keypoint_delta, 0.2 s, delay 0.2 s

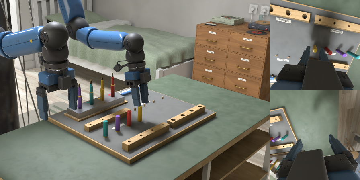R -213 459 1011, 0 100 0, -68 0 -73, 94. L 37 551 1309, 15 98 -14, -68 0 -74, 34. Base. Camera 1474, 1 36 93, 100 -3 0

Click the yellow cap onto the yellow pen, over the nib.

R500500500501500499501500499 L501514499 B500500500
